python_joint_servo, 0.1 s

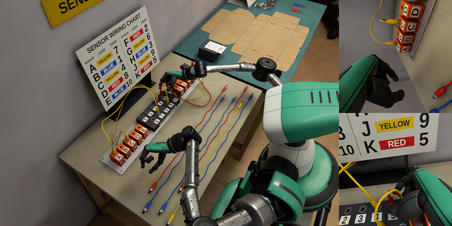R joints 105 43 -82 91 -119 49 -88, 714 -80 935, 24 64 -73, 94 -35 0, 11, tips 15 28 124, 15 65 125, 7 43 74, -10 40 66, -22 39 60. L joints 147 62 -119 129 54 -100 43, 509 323 961, 1 73 -69, -100 0 -1, 11, tips 16 -29 124, 15 -65 125, 6 -44 74, -10 -40 66, -21 -39 59. Torso joints 129. Base. Camera 224 624 1805, 34 -53 -78, -83 -55 2
right.servo_j([1.830, 0.751, -1.434, 1.583, -2.078, 0.850, -1.536])
right.gripper.move(0.011)
right.move_thumb(0.015, 0.028, 0.124)
right.move_index(0.015, 0.065, 0.125)
right.move_middle(0.007, 0.043, 0.074)
right.move_ring(-0.010, 0.040, 0.066)
right.move_little(-0.022, 0.039, 0.060)
left.servo_j([2.567, 1.082, -2.078, 2.251, 0.935, -1.738, 0.743])
left.gripper.move(0.011)
left.move_thumb(0.016, -0.029, 0.124)
left.move_index(0.015, -0.065, 0.125)
left.move_middle(0.006, -0.044, 0.074)
left.move_ring(-0.010, -0.040, 0.066)
left.move_little(-0.021, -0.039, 0.059)
torso.move(0.129)
base.move(0.000, 0.000, 0.000)

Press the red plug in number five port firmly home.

right.servo_j([1.823, 0.736, -1.437, 1.575, -2.094, 0.845, -1.522])
right.move_middle(0.006, 0.043, 0.074)
right.move_little(-0.021, 0.039, 0.060)
left.move_index(0.014, -0.066, 0.126)
left.move_middle(0.006, -0.043, 0.073)
left.move_little(-0.021, -0.039, 0.060)
